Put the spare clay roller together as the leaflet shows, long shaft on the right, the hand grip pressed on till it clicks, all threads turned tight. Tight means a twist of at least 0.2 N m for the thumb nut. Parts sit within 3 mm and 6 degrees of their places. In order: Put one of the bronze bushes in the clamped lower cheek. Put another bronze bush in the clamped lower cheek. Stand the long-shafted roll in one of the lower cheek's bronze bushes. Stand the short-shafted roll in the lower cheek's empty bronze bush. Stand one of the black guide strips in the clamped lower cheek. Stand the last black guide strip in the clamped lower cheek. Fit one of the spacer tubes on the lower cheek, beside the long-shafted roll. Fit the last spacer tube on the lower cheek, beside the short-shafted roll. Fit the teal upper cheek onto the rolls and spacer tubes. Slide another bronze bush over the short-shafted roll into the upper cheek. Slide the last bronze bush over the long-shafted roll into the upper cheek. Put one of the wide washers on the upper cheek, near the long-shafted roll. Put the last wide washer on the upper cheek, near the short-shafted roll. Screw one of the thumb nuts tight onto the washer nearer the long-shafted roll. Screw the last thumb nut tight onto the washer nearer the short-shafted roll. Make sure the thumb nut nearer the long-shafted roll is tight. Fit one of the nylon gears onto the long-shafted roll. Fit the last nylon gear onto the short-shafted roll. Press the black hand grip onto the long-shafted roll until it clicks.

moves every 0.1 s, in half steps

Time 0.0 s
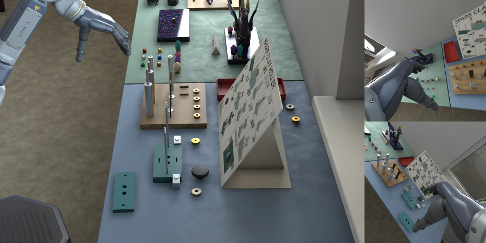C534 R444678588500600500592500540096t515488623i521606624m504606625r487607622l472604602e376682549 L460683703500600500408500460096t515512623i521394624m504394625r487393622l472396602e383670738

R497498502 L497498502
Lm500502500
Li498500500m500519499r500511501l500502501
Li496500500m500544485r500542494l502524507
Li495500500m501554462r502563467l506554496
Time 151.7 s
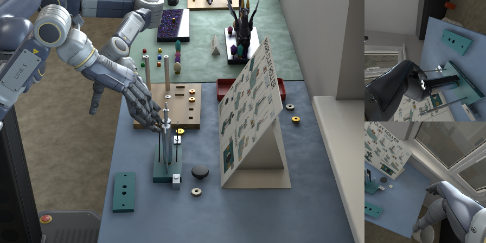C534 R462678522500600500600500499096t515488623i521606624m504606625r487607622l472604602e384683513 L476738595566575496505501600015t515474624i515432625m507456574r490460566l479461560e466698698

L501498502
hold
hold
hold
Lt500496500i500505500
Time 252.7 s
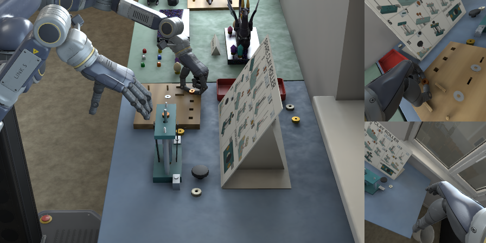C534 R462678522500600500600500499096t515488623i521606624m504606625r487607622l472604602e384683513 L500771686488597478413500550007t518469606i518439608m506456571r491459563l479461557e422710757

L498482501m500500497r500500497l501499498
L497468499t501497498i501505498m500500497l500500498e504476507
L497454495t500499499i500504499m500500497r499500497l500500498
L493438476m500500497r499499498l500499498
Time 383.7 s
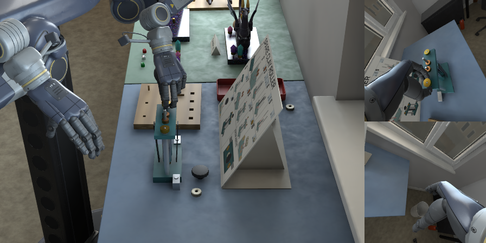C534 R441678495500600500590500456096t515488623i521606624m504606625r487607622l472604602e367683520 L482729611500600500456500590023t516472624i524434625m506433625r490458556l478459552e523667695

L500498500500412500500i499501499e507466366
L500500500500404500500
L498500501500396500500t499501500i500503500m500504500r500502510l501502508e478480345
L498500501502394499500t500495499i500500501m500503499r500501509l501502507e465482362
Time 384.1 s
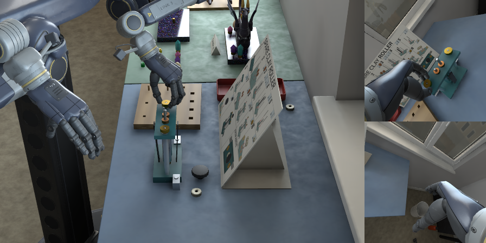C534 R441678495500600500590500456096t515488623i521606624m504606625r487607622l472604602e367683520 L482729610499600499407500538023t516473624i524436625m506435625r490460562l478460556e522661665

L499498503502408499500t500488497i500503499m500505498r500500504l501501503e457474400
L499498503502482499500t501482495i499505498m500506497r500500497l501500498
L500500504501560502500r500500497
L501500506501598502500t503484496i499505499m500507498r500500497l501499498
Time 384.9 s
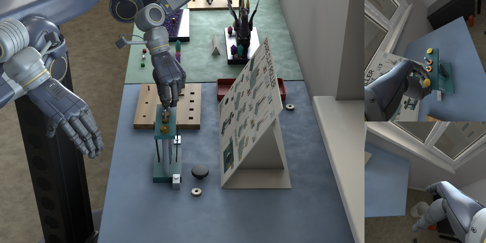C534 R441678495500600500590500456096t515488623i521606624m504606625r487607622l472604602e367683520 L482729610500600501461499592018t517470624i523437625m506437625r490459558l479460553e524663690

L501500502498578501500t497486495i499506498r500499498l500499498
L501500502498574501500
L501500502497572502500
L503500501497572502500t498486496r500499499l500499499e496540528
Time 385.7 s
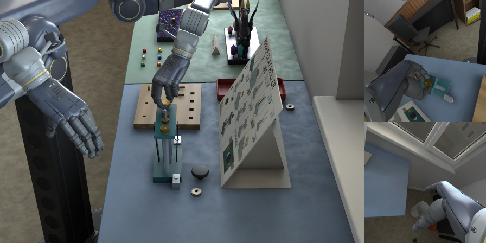C534 R441678495500600500590500456096t515488623i521606624m504606625r487607622l472604602e367683520 L482729611500600501571499571018t516469624i523436624m506436625r490458556l478458551e523681702

L502500499498604501500e521540416
L500500500498606501500
L500498500500608500500e511514392
L500500500500608500500t499493498i500504499m500504498r500499500e504496387
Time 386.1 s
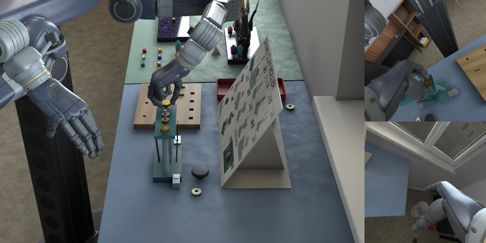C534 R441678495500600500590500456096t515488623i521606624m504606625r487607622l472604602e367683520 L482729610500600500600500498018t516469624i523436624m506436625r490458556l478458551e527688682

L500500500500608500500t500499500i500501500m500501500r500499500
L500498500501586502500t500501500i500499500m500499500r500501500e492482414
L500500500501544502500t500502500i500498500m500498500r500501500
hold
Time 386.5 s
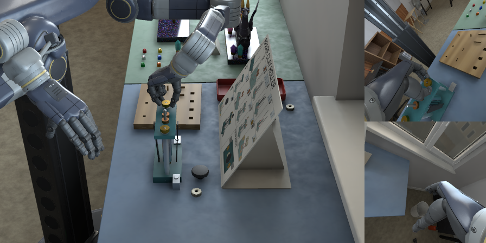C534 R441678495500600500590500456096t515488623i521606624m504606625r487607622l472604602e367683520 L482729610500600501587501450022t516471624i524434625m506434625r490458556l478458551e526685665

L500500504
hold
hold
L498498501499456498500e506500541
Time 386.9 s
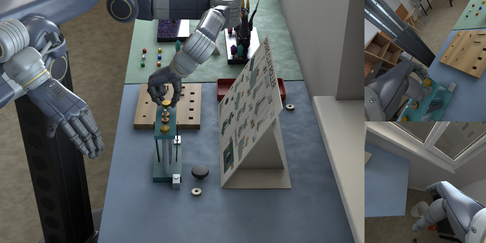C534 R441678495500600500590500456096t515488623i521606624m504606625r487607622l472604602e367683520 L482729610500600501589500454024t516472624i524434625m506433625r490458556l478458551e526685665

L499498503499410498500e509500588
L500498504498394501500i499500500e506496609
L500498504498392501500
L499498503500392500500e489490605
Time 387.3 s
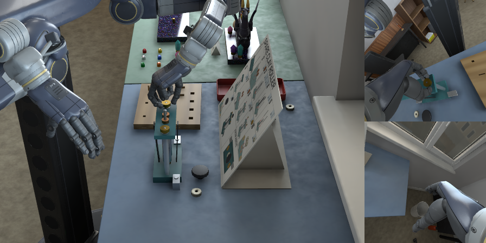C534 R441678495500600500590500456096t515488623i521606624m504606625r487607622l472604602e367683520 L483729610500600500595499532024t516472624i523433625m506433625r490458556l478458551e527684686

L498498501500394500500e482472598
L497500502498398501500e476452583
L498500504498402501500i500501499
L498500504498412501500i500502500
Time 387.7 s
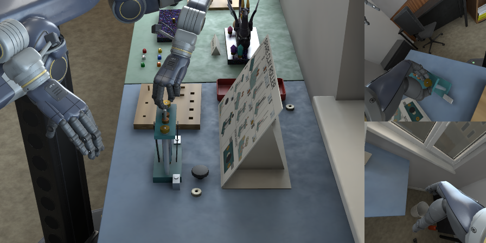C534 R441678495500600500590500456096t515488623i521606624m504606625r487607622l472604602e367683520 L483729610500600500547500588024t516472624i523434624m506434625r490458556l478458551e522674704

L498498504498424501500e483456518
L497498502500430500500i500502500e498484504
L498500501500430500500e508504483
L498500501500428500500e521530461
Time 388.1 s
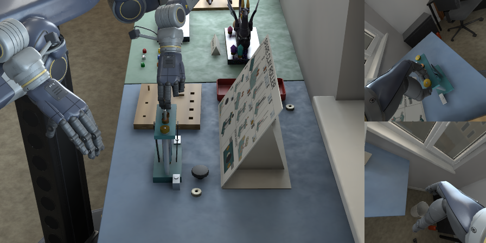C534 R441678495500600500590500456096t515488623i521606624m504606625r487607622l472604602e367683520 L482729610500600500495500600023t516472624i523435625m506434625r490458556l478458551e521668705

L501500502500426500500e526540439
L501500502500422500500
L500498500500416500500i500501500
L500498500499408498500
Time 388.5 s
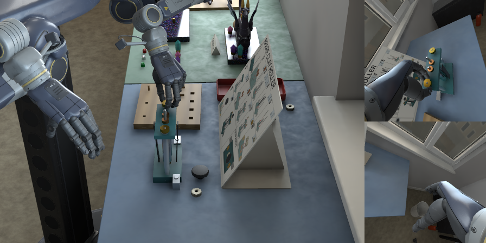C534 R441678495500600500590500456096t515488623i521606624m504606625r487607622l472604602e367683520 L482729610499600500439500579023t516473624i523435625m506434625r490458556l478458551e526671687

L498500501502400499500e491468339
L498500501502394499500t499501500i500498500m500501500r500501510l501503509e466442345
L500498500502392499500t500494499i500501500m500502500r500501509l501503508e451436370
L499498503502424499500t501488497i500504499m500505498r499500504l501501504e461448425
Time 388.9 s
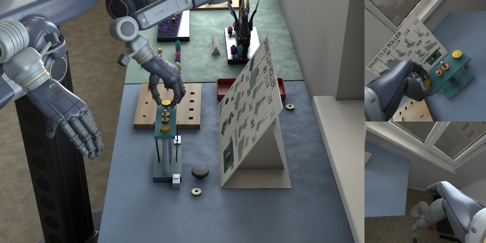C534 R441678495500600500590500456096t515488623i521606624m504606625r487607622l472604602e367683520 L482729610500600500401500516022t514473624i523435625m506435625r490460564l479461558e520661656

L499498503502508499500t502482496i499507499m500506498r499500497l501500497
L501500506501576502500r500500497l501500497e519486585
L502500508501600502500t501485496i499505499m499507498r500500497l500500498e537524625
L503500505500602500500t500484495r500499497l500500498
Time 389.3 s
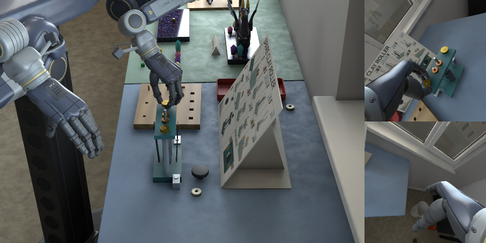C534 R441678495500600500590500456096t515488623i521606624m504606625r487607622l472604602e367683520 L482729610500600500422500563018t517470624i523437625m506437624r490459560l479461555e522659668

L502502503500598500500t498485495i499506498l500499498
L501502502500592500500r500499497l500499498
L501500502498586501500e485532624
L502500503498580501500t497485495r500499498l500499498
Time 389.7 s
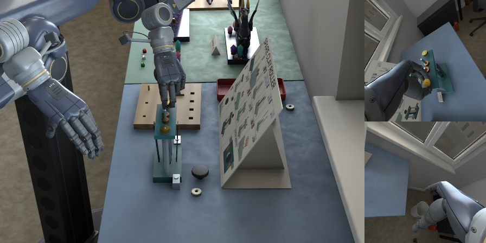C534 R441678495500600500590500456096t515488623i521606624m504606625r487607622l472604602e367683520 L482729610501600501478499598018t517470624i523437625m505437624r490458557l478460553e523667697

L503500501498576501500
L503498501497574502500
L504498500497572502500
L503498498498572501500t496486496i499507498m501506498r499499499l500499499e510586494
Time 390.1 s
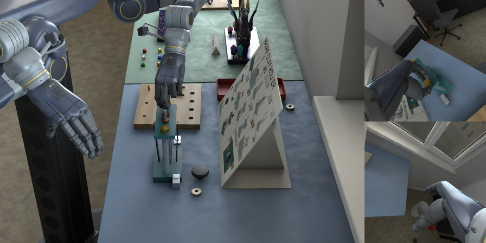C534 R441678495500600500590500456096t515488623i521606624m504606625r487607622l472604602e367683520 L482729611501600500532499595018t517469624i523436625m505437624r490458556l478459551e521675707

L503498498498584501500e513606468
L502500499499596503500
L502500499499604503500
L502498499498608501500e518518407
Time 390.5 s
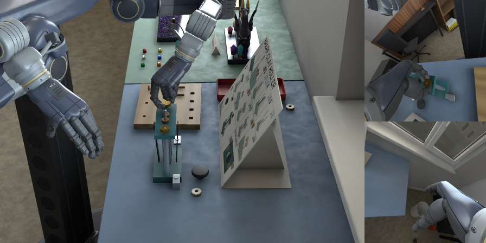C534 R441678495500600500590500456096t515488623i521606624m504606625r487607622l472604602e367683520 L482729611500600501587500549018t514469624i523437625m507436625r489457556l478458551e525692695

L502500499498608501500
L502500499498608501500t499488496i499506498m500505498e509484392
L501500497498608501500t499495498i500503499m500502499e502470393
L499500498500602500500t500501500i500499500m500499500e496460402
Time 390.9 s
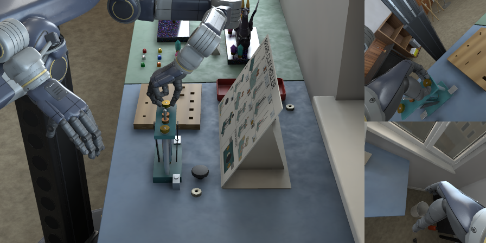C534 R441678495500600500590500456096t515488623i521606624m504606625r487607622l472604602e367683520 L482729610501600500596499471019t515470624i524436625m507435625r489457556l478458551e526690674

L500498500501536502500t500502500i500498500m500499500e499464463
L500498500499450503500t500502500m500498500
L499500503498404501500
L500498504498396501500
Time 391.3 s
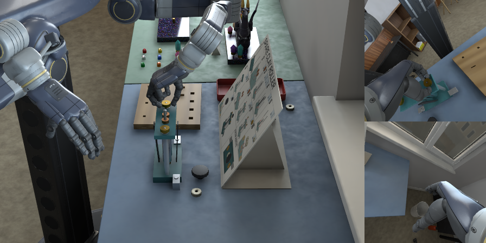C534 R441678495500600500590500456096t515488623i521606624m504606625r487607622l472604602e367683520 L483729610500600500600500506024t514472624i524433625m507433625r489457556l478458551e527687679

L499498503500396500500e492498601
L498498501500394500500
L498500501500396500500i499501500e481466591
L498498501498400501500
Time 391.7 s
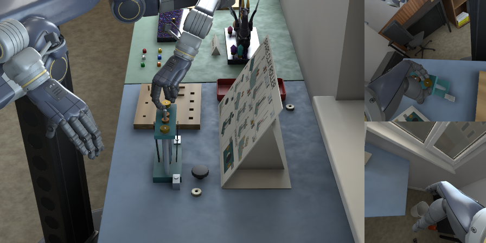C534 R441678495500600500590500456096t515488623i521606624m504606625r487607622l472604602e367683520 L483729610501600501566499575024t514472624i523433625m507433625r489457556l478458551e524684700

L498498504498410501500e479432553
L498498504498422501500
L497500502500428500500e489434505
L497500502500428500500e502480487
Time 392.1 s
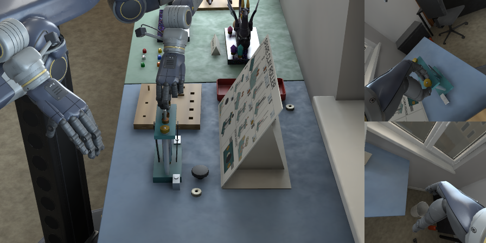C534 R441678495500600500590500456096t515488623i521606624m504606625r487607622l472604602e367683520 L482729611501600501512499599024t514472624i523434625m507433625r489457556l478458551e520669706

L498500501500428500500e515516467
L501500502500426500500t500501500
L501498502500422500500i501500500r500501502l500501501
L500498500500418500500
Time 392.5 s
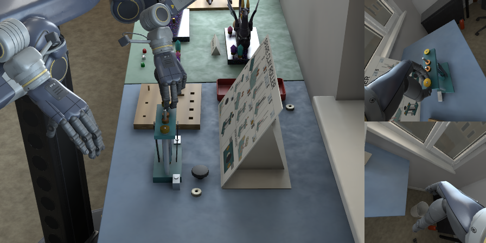C534 R441678495500600500590500456096t515488623i521606624m504606625r487607622l472604602e367683520 L482729611500600501457499590025t514473624i523434625m507433625r490458557l478459551e524668695

L497498499500412500500l500500501
L498500501500402500500r500500502l500500502e495472346
L500500500499396498500t501497501i500504501m500504501r500502509l501502508
L499500503502394499500t501501501e464472365
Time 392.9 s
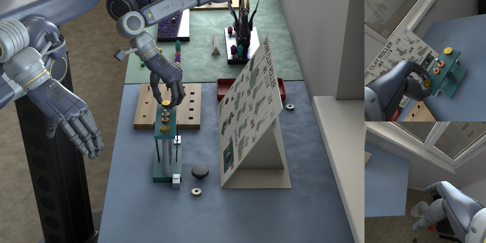C534 R441678495500600500590500456096t515488623i521606624m504606625r487607622l472604602e367683520 L482729610499600499407500538023t514473624i524436626m507435625r490460563l478460557e523664664

L499498503502428499500t501500500i499500500m500499500e466466418
L499498503502508499500t501495499i499500499m500500499r500500501l501500501
L499502506503576501500t501487497i499503498m499503498r500500497l501500498
L501502509501602502500t502481495i499509498m499509497
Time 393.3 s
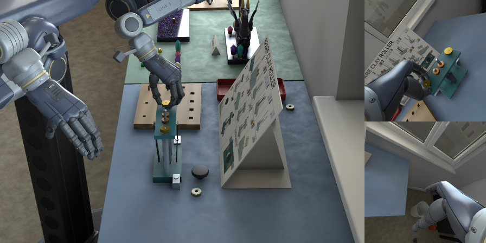C534 R441678495500600500590500456096t515488623i521606624m504606625r487607622l472604602e367683520 L482729610500600500415500553019t517471624i523437625m506436625r490460564l479461558e522660663

L501500506500602500500r500500497l501500497
L502500503500594500500t498484495r500500497
L502500503500588500500i499508497l501499498e491528639
L502500503498582501500r500500497l500500498
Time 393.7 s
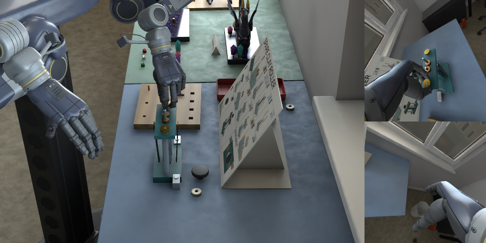C534 R441678495500600500590500456096t515488623i521606624m504606625r487607622l472604602e367683520 L482729610500600501468499595018t519470624i523437625m506437624r490460561l479460555e524666693

L502500503498576501500t496485495l500500498
L504498502498574501500r500499497l500500498
L503498501497574502500
L504498500497574502500r500499498l500499498e502566515
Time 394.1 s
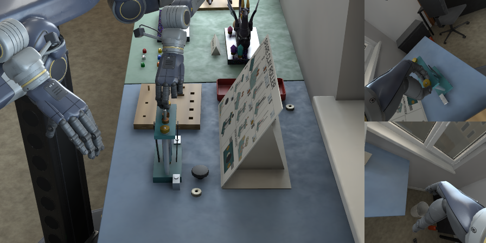C534 R441678495500600500590500456096t515488623i521606624m504606625r487607622l472604602e367683520 L482729611500600501523499597018t517470624i523437625m506437625r490459558l479460553e521673706

L504498500498574501500e510594489
L504498500498584501500
L504498500498596501500t497486496r500499499l500499499
L503498498498602501500
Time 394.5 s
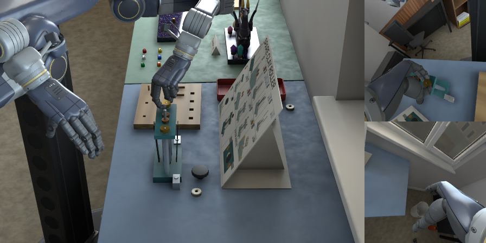C534 R441678495500600500590500456096t515488623i521606624m504606625r487607622l472604602e367683520 L482729611500600500578500562018t517469624i523437625m506436625r490459557l478459551e524690699

L503498498498606501500
L502498499498606501500t496486496r500499499e513500396
L501498497500606500500t497489497i499507498m500506498e510476393
L501498497500606500500t499496499i500503499m500502499e501474391
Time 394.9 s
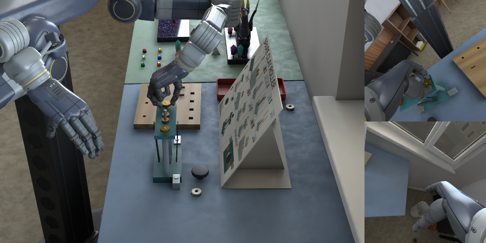C534 R441678495500600500590500456096t515488623i521606624m504606625r487607622l472604602e367683520 L482729611501600500599499487018t517469624i524437625m506436625r490458556l478459551e527691678

L501498497498602501500t501501500i500499500m500499500r500501501e495460404
L499498498499566503500t500502500i500498500m500498500e494462436
L500498500501524502500t500503500i500498500m500498500
L500500504500504500500
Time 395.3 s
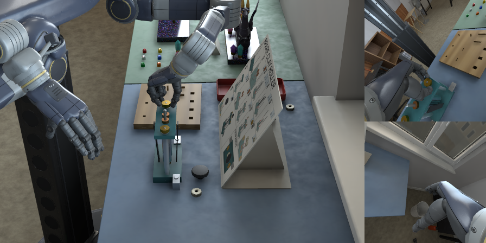C534 R441678495500600500590500456096t515488623i521606624m504606625r487607622l472604602e367683520 L482729610500600500587500450024t518472624i524433625m506434625r490459557l478459551e526685665

hold
L499498503500496500500
L498498501500462500500e506500536
L498500501500422500500
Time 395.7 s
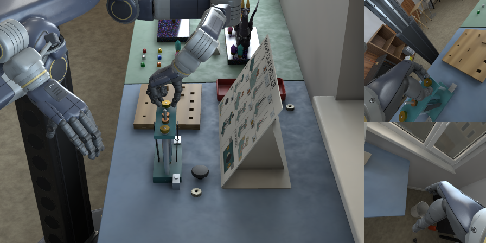C534 R441678495500600500590500456096t515488623i521606624m504606625r487607622l472604602e367683520 L482729610500600501595500469025t518473624i524433625m506433625r490459557l478459551e526685668

L500498504500404500500e505504593
L500498504498400501500i499501500e499494602
L499498506498400501500
L498498504500400500500e485480594
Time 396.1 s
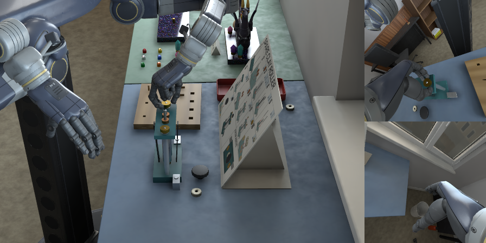C534 R441678495500600500590500456096t515488623i521606624m504606625r487607622l472604602e367683520 L483729610500600500590500543025t518473624i523433625m506433625r490459557l478459551e526684690

L498498501500400500500i500502499
L498500501500402500500e478448575
L499500503498412501500
L499498503498422501500e480440533
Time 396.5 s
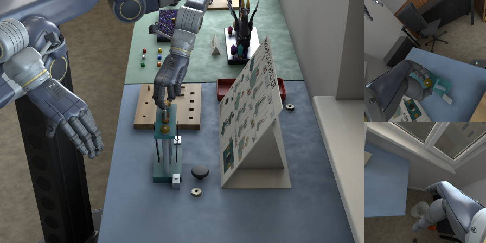C534 R441678495500600500590500456096t515488623i521606624m504606625r487607622l472604602e367683520 L483729610500600500542500591024t518473624i524434625m506433625r490459557l478459551e522674705

L497500502500428500500e489454509
L497500502500430500500e500490493
L498500501500430500500e515530474
L501498502500428500500e520526452
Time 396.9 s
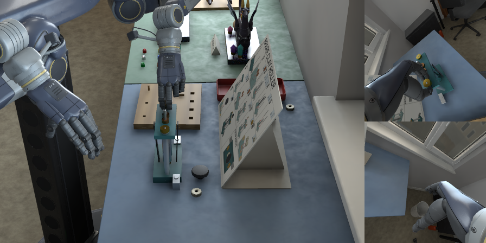C534 R441678495500600500590500456096t515488623i521606624m504606625r487607622l472604602e367683520 L482729610500600501490499599024t518473624i523434625m506433625r490459557l478459551e521671704

L501498502500424500500
L500500500499420498500i500500501
L498500501499412498500
L498498501500404500500t497500500m501501500r500501504l501502504e498466348
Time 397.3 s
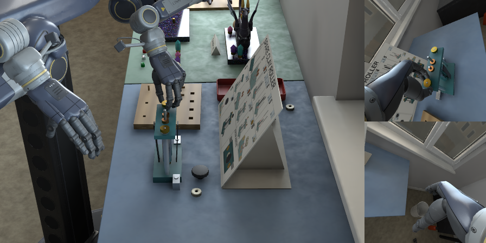C534 R441678495500600500590500456096t515488623i521606624m504606625r487607622l472604602e367683520 L482729610500600500433500574024t518473624i524434625m506433625r490459557l478459551e525669683

L500498500500400500500m501500500r500501509l501502509
L498498501502402499500t499493499i500504499m500503499r500500507l501501506e468464364
L499498503502450499500t501485496i499507498m500506498r500499501l500500501e474462434
L499498503502518499500t502483496i499507498m500507498r500500497l500500497
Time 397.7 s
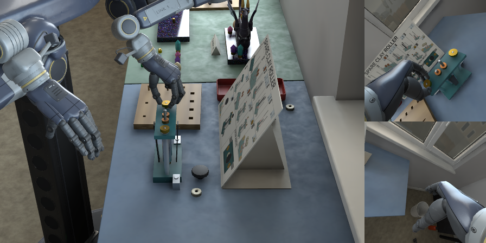C534 R441678495500600500590500456096t515488623i521606624m504606625r487607622l472604602e367683520 L482729610500600500406500535019t515471624i523437625m506436624r490459563l479460557e521661659

L501500506501558502500t502483495i499506498m500506498r500500497
L503500505501570502500i499507498r500500497l501499498
L502500503500570500500t499484495r500500497l501499498
L501500502500570500500l501499498
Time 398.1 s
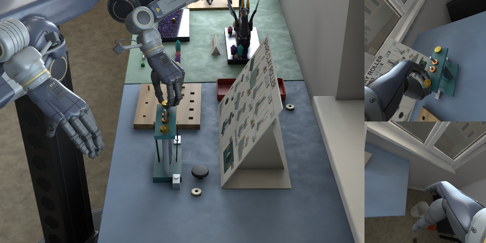C534 R441678495500600500590500456096t515488623i521606624m504606625r487607622l472604602e367683520 L482729610500600500435500576019t518470624i523437625m506437624r490460560l479460554e524664677

L501500502500572500500r500499497l500500498
L502500503501572502500t496485496l500500498e489526608
L502500503499570503500
L501500502498570501500r499499499l500499499
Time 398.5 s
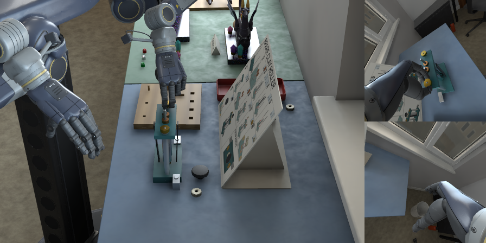C534 R441678495500600500590500456096t515488623i521606624m504606625r487607622l472604602e367683520 L482729610500600501483499598018t518470624i523436625m506438624r491459557l479460552e523669699

L498500501497572502500
L498498501497572502500t495486495i499509497r499499499
L498498501498570501500
L498498501500570500500
